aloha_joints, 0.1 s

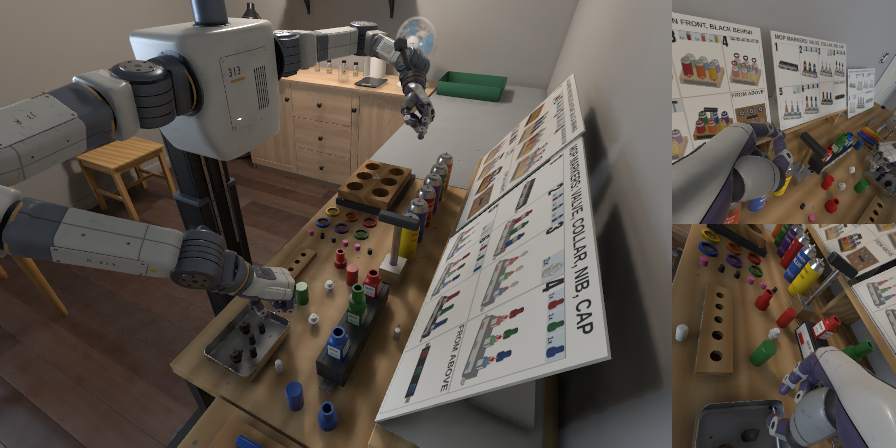R joints 78 88 -111 123 91 -29 -32, 373 -300 62, 0 0 -100, 55 83 1, 14, tips 15 27 125, 15 68 126, 6 43 74, -10 40 66, -21 39 59. L joints 91 76 -95 121 121 -33 24, 456 154 284, -26 -72 -64, -94 34 0, 0, tips 33 -78 95, 28 -110 121, 5 -40 64, -9 -38 59, -22 -37 55. Torso joints 779. Base. Camera 684 -635 601, -37 71 -60, 89 46 -1
[1.582, 1.327, -1.656, 2.111, 2.115, -0.580, 0.411, 0.00, 0.033, -0.078, 0.095, 0.028, -0.110, 0.121, 0.005, -0.040, 0.064, -0.009, -0.038, 0.059, -0.022, -0.037, 0.055, 1.365, 1.534, -1.939, 2.150, 1.588, -0.500, -0.552, 0.14, 0.015, 0.027, 0.125, 0.015, 0.068, 0.126, 0.006, 0.043, 0.074, -0.010, 0.040, 0.066, -0.021, 0.039, 0.059, 0.779, 0.000, 0.000, 0.000]

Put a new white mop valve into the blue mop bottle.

[1.581, 1.326, -1.655, 2.109, 2.117, -0.580, 0.409, 0.00, 0.033, -0.078, 0.095, 0.028, -0.111, 0.121, 0.005, -0.041, 0.064, -0.010, -0.038, 0.058, -0.022, -0.037, 0.054, 1.342, 1.449, -1.918, 2.174, 1.144, -0.475, 0.078, 0.14, 0.015, 0.027, 0.125, 0.015, 0.067, 0.126, 0.006, 0.043, 0.075, -0.010, 0.040, 0.066, -0.021, 0.039, 0.059, 0.779, 0.000, 0.000, 0.000]
